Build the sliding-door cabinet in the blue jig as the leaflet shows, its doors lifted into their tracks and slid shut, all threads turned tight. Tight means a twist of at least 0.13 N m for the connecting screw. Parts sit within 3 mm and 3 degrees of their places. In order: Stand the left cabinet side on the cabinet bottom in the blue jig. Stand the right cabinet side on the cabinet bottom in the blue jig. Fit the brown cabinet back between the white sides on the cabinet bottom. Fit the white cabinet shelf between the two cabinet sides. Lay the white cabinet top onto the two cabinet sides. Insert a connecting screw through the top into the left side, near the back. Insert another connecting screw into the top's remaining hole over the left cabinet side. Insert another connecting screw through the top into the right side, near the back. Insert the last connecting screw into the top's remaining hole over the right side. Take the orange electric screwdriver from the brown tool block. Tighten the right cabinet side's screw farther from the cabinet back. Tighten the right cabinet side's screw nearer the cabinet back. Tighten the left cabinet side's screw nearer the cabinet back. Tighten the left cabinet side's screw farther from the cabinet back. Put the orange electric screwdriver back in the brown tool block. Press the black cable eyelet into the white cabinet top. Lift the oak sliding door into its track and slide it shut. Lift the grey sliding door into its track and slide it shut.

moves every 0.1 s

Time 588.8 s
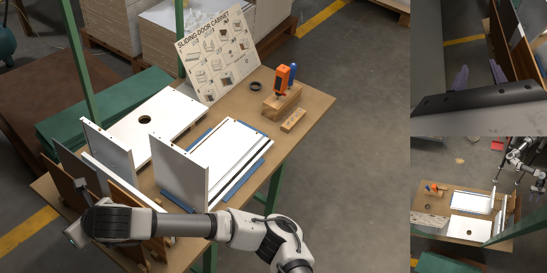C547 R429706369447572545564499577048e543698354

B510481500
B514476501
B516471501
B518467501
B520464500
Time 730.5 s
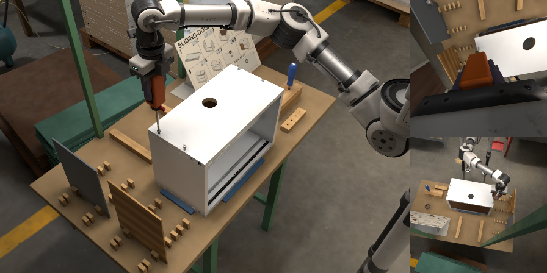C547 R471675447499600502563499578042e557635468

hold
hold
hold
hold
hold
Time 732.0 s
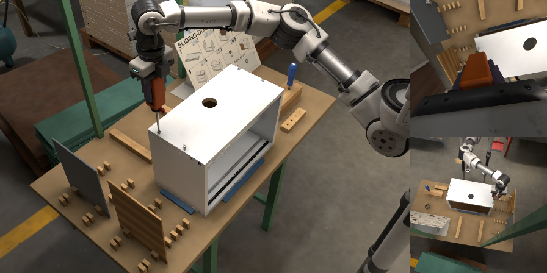C547 R471676447499600502563499578042e557635468

R499510501
R499510501
R499511501
hold
R499511501
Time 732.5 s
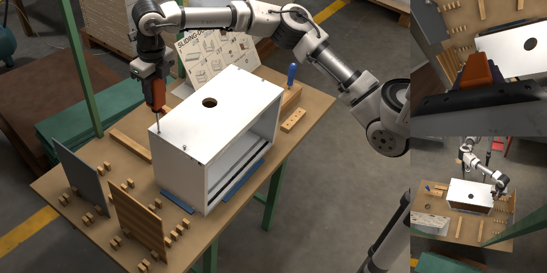C547 R471677447498600502563499578042e557636469

R498511501
R499512501
R499512501
R499512501
hold
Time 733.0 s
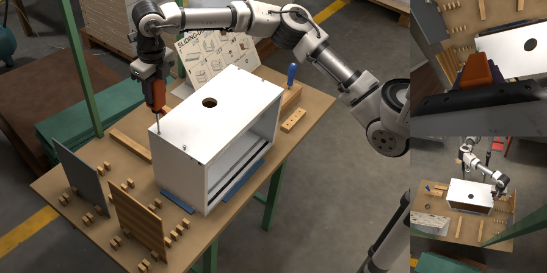C547 R471677447498600503562499579042e557636469

hold
hold
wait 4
R498505501
R498499501
R499497501500496499500
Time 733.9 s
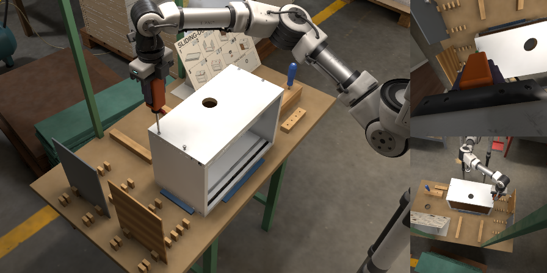C547 R470677447500600502562499579042e557636468

R500494500500492500500
R501490500500491501500
R501488499500492501500
R502485498
R506482495500499500500
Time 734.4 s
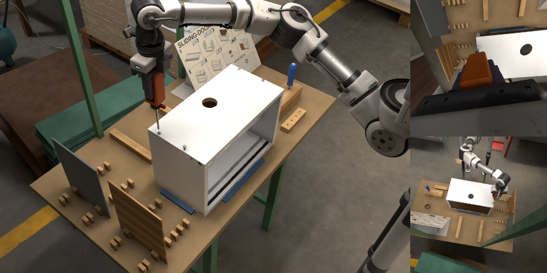C547 R471672447499600502552499585042e557635468

R512487491500502500500
R517495488500503500500
R518500486500504500500
R518500486500504499500
R519500485500504499500
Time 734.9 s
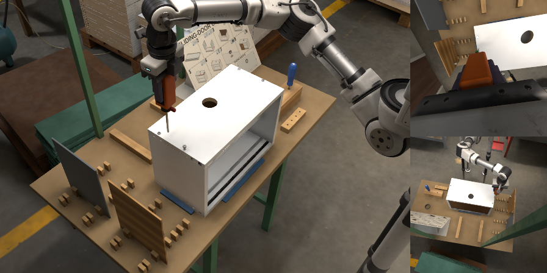C547 R479670440499600502557499582042e562631470

R519500486500504500500e509500508
R519500486500504500500e507505510
R519501486500504499500e504509510
R518501486500504499500e504505507
R516500488500503500500
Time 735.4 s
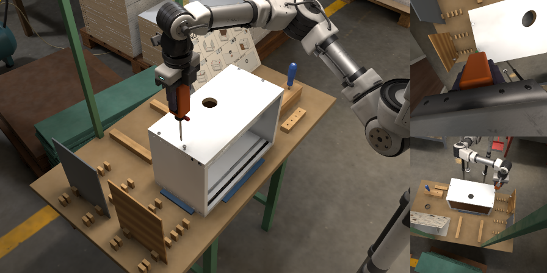C547 R489671433499600502563498578042e566633474

R510499492
hold
hold
hold
hold
hold
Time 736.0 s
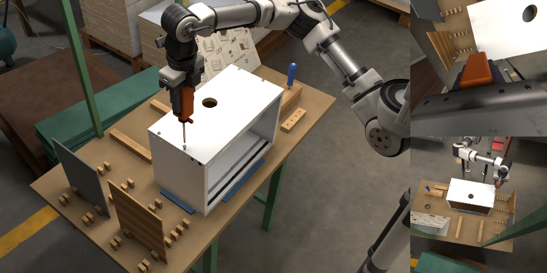C547 R490671432499600502563499578042e567632475

hold
R500502501
R499505501
R500507500
R500506500
R500505500
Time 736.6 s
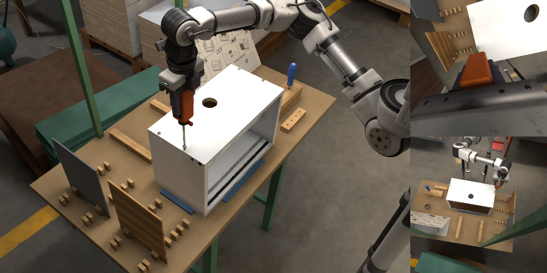C547 R490674432499600502563499578042e567633476

R500505500
R500507500
R500509501
hold
R499509501
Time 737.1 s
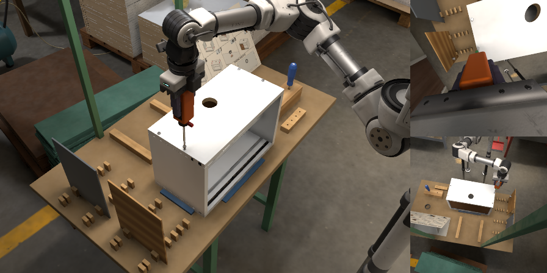C547 R490674432498600502563499578042e567634476

hold
R499509501
hold
hold
hold
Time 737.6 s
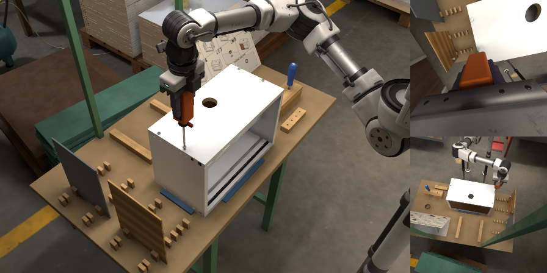C547 R490675432499600502563499578042e567634476

hold
hold
hold
hold
hold
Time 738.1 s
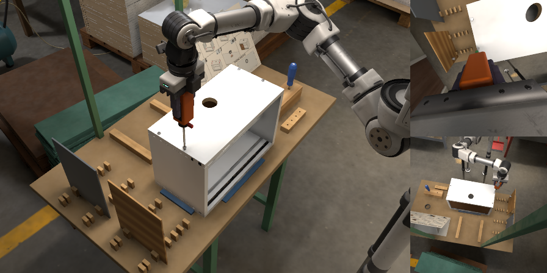C547 R490675432499600502563499578042e567634476

hold
R499507501
hold
R500508501
R500508500
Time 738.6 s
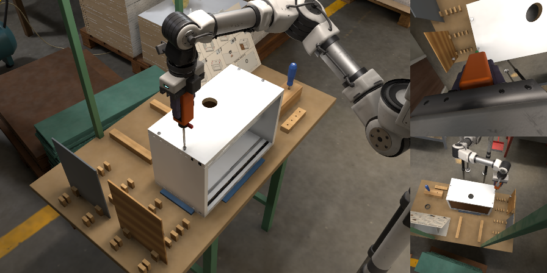C547 R490676432499600502563499578042e567634476

R499509501
R499509501
R499509501
R499509501
R499510501
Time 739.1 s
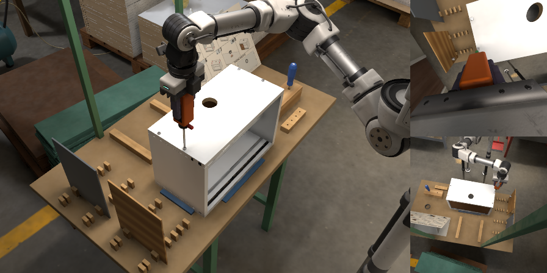C547 R490676432499600502563499578042e567635477

R499510501
R499510501
R499511501
R499511501
R499511501
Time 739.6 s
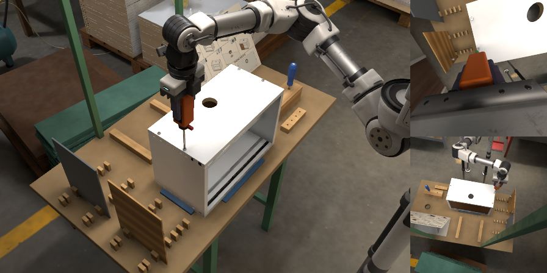C547 R490677431499600502563499578042e567635477

R499511501
R499512501
hold
R499513502499502499500
hold
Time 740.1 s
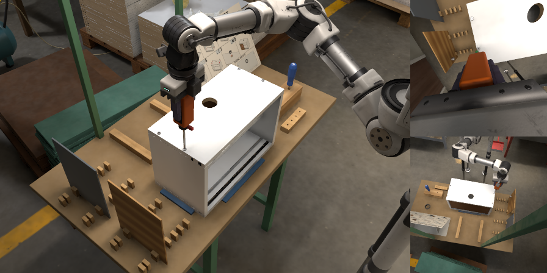C547 R490677431498600502562499578042e567635477

hold
hold
R499513501
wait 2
R499506501
R499500501500501499500
R499497501500497499500
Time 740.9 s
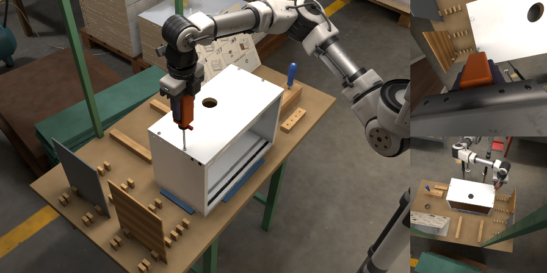C547 R490677432499600502562499578042e567635477

R500495500500492500500
R500491500500490500500
R501488501500492500500
R505484507500496500500
R512482516
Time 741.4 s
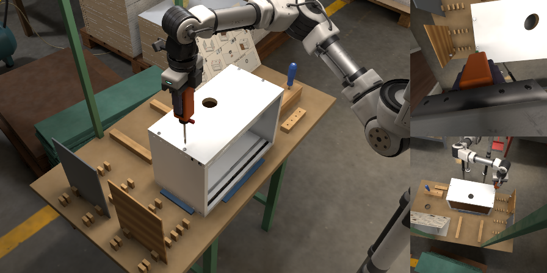C547 R491672434499600502552499585042e568634477

R522487529
R530495540500502500500
R535500547500502500500
R535500548500502500500
R535499547500502500500
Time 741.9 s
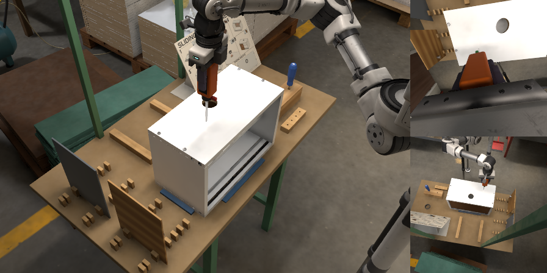C547 R507670455499600501555500584042e586634488

R535499546e542508520
R535500547500502499500e542511518
R535500547500502500500
R535500547501502500500
R535499547501502500500
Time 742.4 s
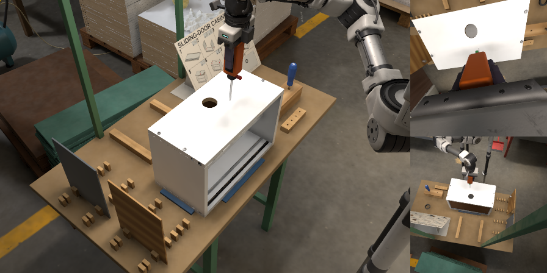C547 R526670478498600502557499582042e609638496

R535499547500502499500
R535500547500502499500e540502502
R535499547500502500500e541496498
R535499546e538497497
R535499546500502500500
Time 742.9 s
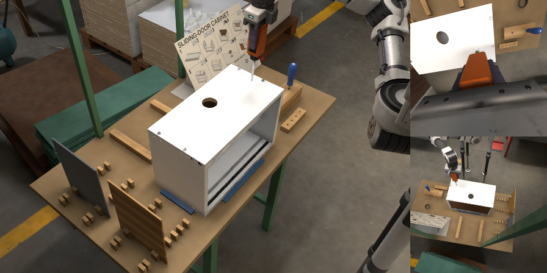C547 R544670502499600501560500580042e629639496

R534500547
R534500547501502500500
R535499546501502500500e526495492
R535499546500502500500e523492491
R535499547500502500500
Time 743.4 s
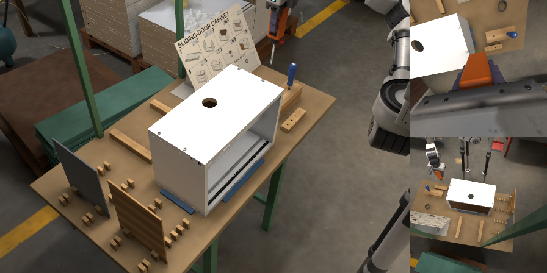C547 R563670525499600501563500578042e643640493

R534505546501502500500
R532514542501502500500
R523530531
R514545519500501500500
R507555510
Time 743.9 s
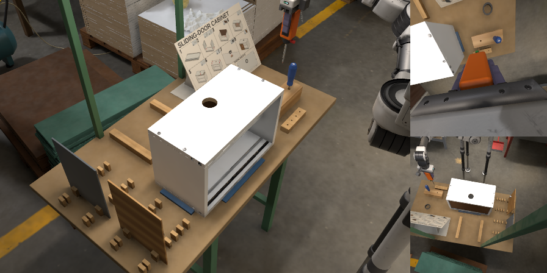C547 R575685541499600502565499576042e650647494

R504557506
R503557505
R504556505
R504553504
R503549503
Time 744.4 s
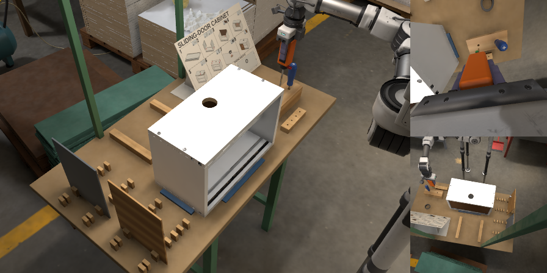C547 R577714544499600502565500576042e654661495

R502539502
R501528501
R501514500
R500504500
hold
hold
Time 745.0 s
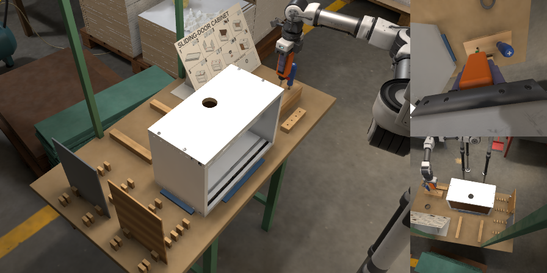C547 R577724544499600502564500576042e655668495

hold
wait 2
R499502499500500499500
R498506498
R498508498
R499507499
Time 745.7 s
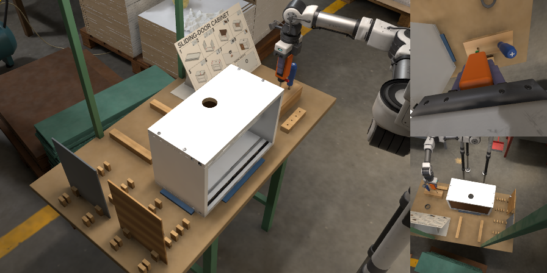C547 R577727544500600502564499576042e655668495

R500507499
R500506499
R500504500
hold
hold
hold
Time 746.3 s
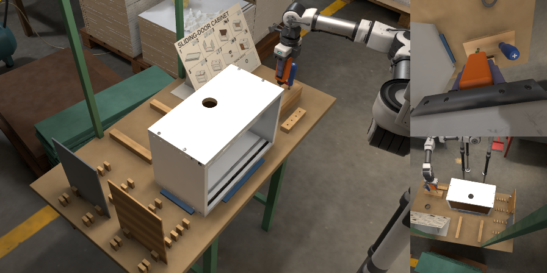C547 R577729544499600501564499576042e655670495

R500511500
R500523500
R501532500500500499500
R501541501
R501547501
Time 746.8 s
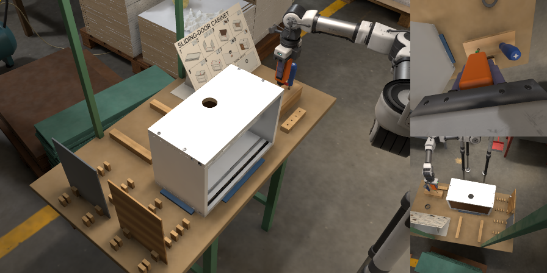C547 R577734543499600502564499577042e654672496

R499535502499500500524
R500505500501500500500
hold
hold
hold
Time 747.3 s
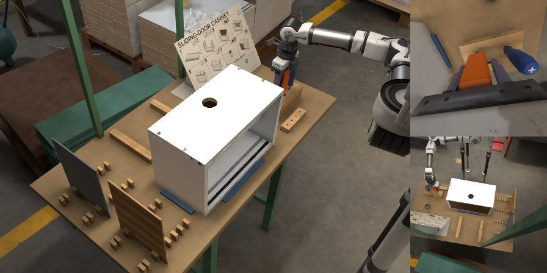C547 R577743544500600501564499576056e654677496

hold
R500497499
R500485500e501496500
R500470500
R499456500500500501500
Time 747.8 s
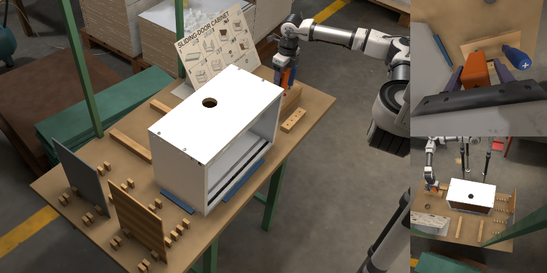C547 R577738544500600501564499576066e654675496

R496449500500498502503
R488457502501494505500
R478471503501489509504
R472483504501485511500
R471489504501484512504
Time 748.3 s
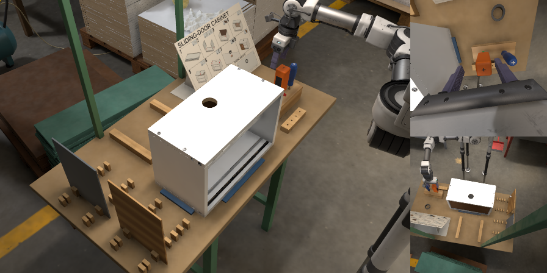C547 R569719545489599502553504585070e653668496

R471490504502485513500
R471491504502485513500
R470491504502484513500
R470490504502484513504
R472491503502485512500
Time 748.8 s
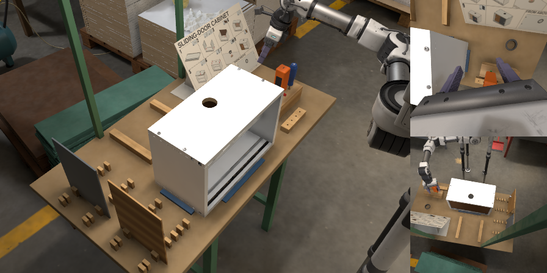C547 R554714547467594499526510596077e648674498

R473491502502486512500
R478493502501489510500
R483494502501492507500
R491496501501495504500
hold
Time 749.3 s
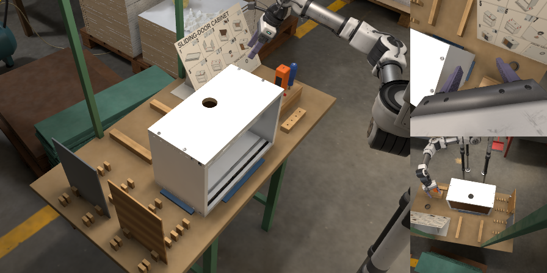C547 R544710549454588494507510599077e643677500

hold
hold
B500498500
B501493500
B501484500
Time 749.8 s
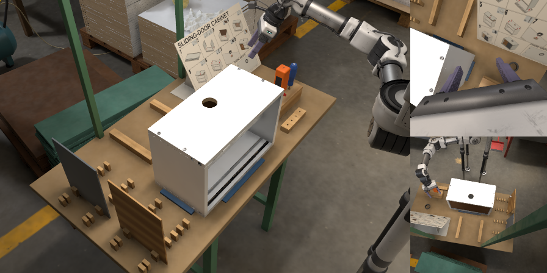C547 R545710550453588495506509599077e644678500

R501501501 B500476500
B500468501
B500464501
B500460501
B500460500
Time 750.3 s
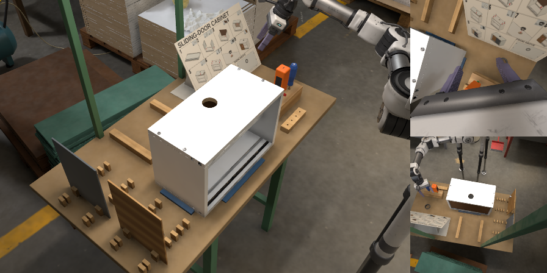C547 R556710563453588494506510599077e654678513

B501461500
B501465500
B500469501
B500476501
B500484500
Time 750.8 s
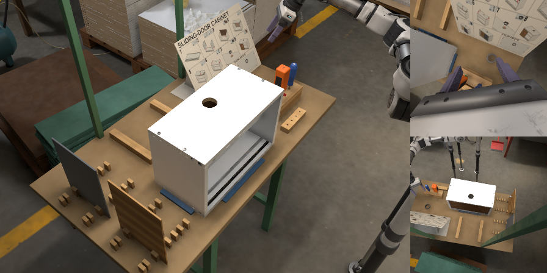C547 R566710576453588494506510599077e664678526

hold
hold
hold
hold
hold
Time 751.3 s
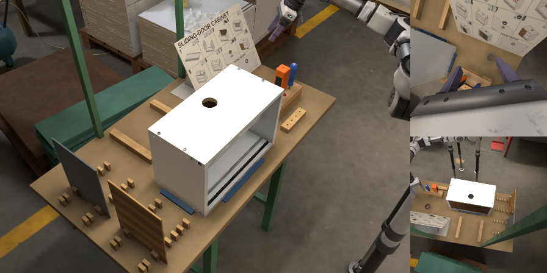C547 R566710576453588494506510599077e665678527

hold
hold
R499512502500497503500
R497525504501493506500
R496539505501489508500
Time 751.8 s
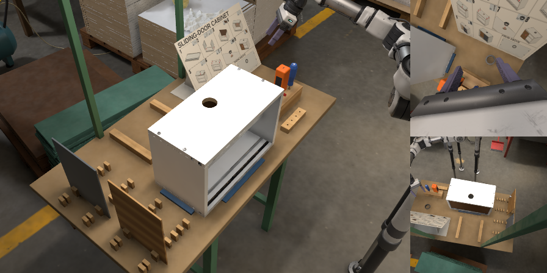C547 R565717577449586492499509600077e665682527

R495544506502487510500
R495548506502487511500
R495548506502487511500
R496548506501486511500
R496548506501487510500
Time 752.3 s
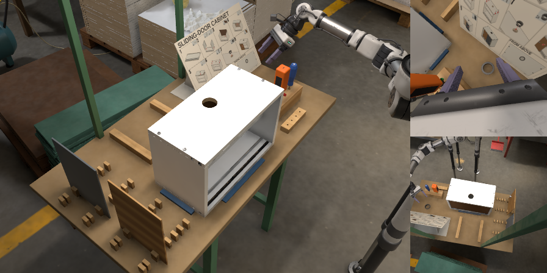C547 R563741580437575480474504596077e661700525

R496546505501489508500
R496545504502492506500
R496542503501496504500
R496540503
R497534503
